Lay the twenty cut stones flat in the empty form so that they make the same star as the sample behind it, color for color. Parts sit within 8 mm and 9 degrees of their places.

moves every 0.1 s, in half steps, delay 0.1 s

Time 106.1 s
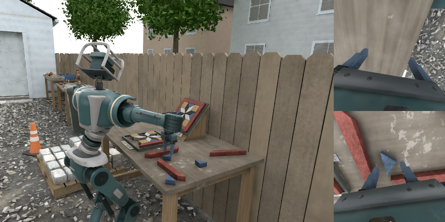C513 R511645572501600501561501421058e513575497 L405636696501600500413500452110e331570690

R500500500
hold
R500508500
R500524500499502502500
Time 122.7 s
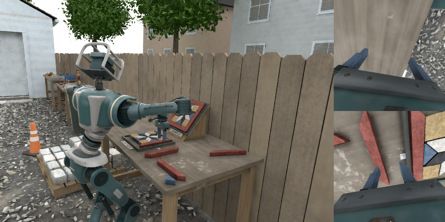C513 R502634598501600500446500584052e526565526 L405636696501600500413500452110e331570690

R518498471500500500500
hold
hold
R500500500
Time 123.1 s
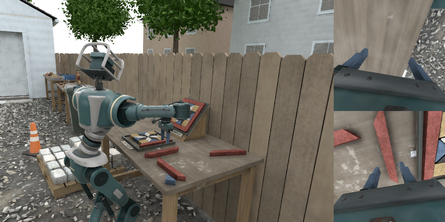C513 R505634593500600501446500584052e525566521 L405636696501600500413500452110e331570690

hold
R497520497
R491556492e503512505
R489572488e504518508
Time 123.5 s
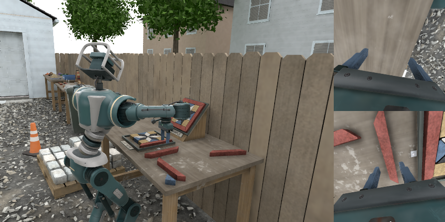C513 R505635593501600500446500584052e525566521 L405636696501600500413500452110e331570690

R492562491e504518508
R495542496e504512508
R498528499
R500514500
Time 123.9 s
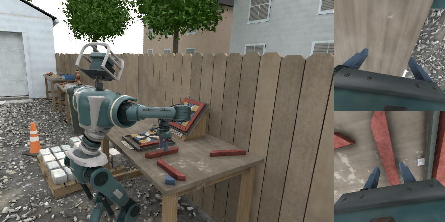C513 R504649591500600500446500584052e526570523 L405635696501600500412501452110e331570690

R500506500
hold
hold
R500500500500500500460
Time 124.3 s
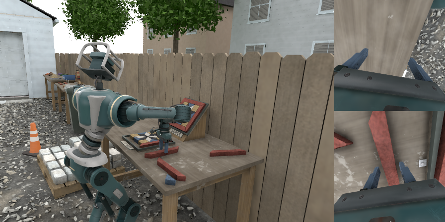C513 R504650591500600500446500584052e526570523 L405636696501600500413500452110e331570690

R500500500500500500460
R500500500500500500460
R500500500500500500462
hold
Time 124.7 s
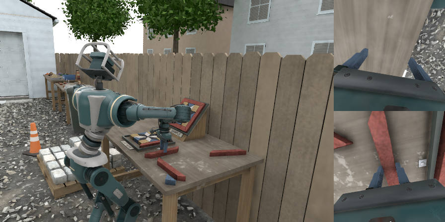C513 R504650591500600500446500584034e526570523 L405636696501600500413500452110e331570690

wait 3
R500476500
R499450504
R488430527
R474428548
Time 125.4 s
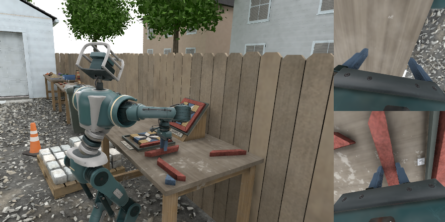C513 R503644591500600500446500584034e526568524 L405636696501600500412500452110e331570690

R458448577e511462594
R447474596e508468626
R441492607e499482641
R440496606e487490636
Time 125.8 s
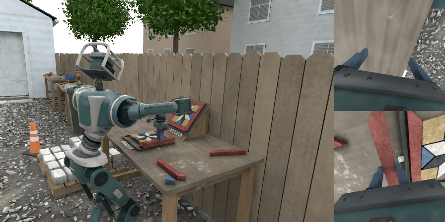C513 R494635608501600500446501584034e527562548 L405636696501600500413500452110e331570690

R440498606e476496630
R440496608e468498621
R441498607e459500614
R441498607e451504607
